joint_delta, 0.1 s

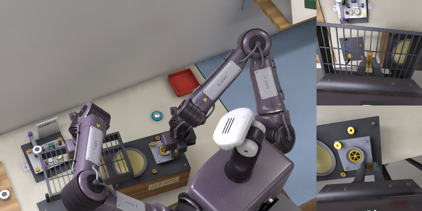R joints 133 21 -120 132 -54 22 44, 325 -61 178, -1 0 -100, -45 -89 1, 21. L joints 138 35 -134 104 -69 33 -54, 486 216 245, 0 0 -100, -41 -91 0, 14. Torso joints 818. Base. Camera -234 713 1802, 38 -44 -82, -69 -72 7

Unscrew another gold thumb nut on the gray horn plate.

R501503500504501497501500 L502500501500499501500486 B500500500
